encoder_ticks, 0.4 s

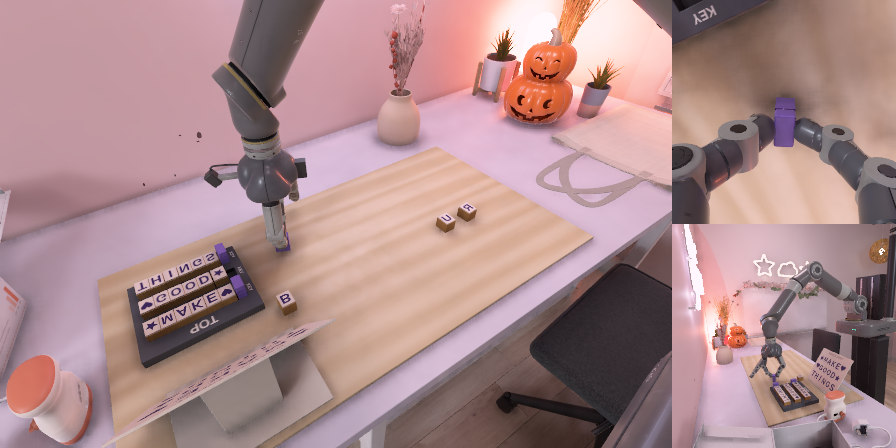R joints 4 53 7 85 -20 52 23, 679 8 53, -3 2 -100, 85 -53 -3, 12, tips 0 -18 176, 30 117 164, 0 17 178, -30 113 166. Torso joints 764. Base. Camera 208 214 510, 61 -44 -66, -62 -78 -5
2096,2651,2124,3012,1823,2635,2306,12,0,-18,176,30,117,164,0,17,178,-30,113,166,764,0,0,2048

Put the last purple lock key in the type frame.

2096,2634,2124,3017,1821,2649,2301,0,0,-14,175,30,108,170,0,11,176,-30,115,165,765,0,0,2048
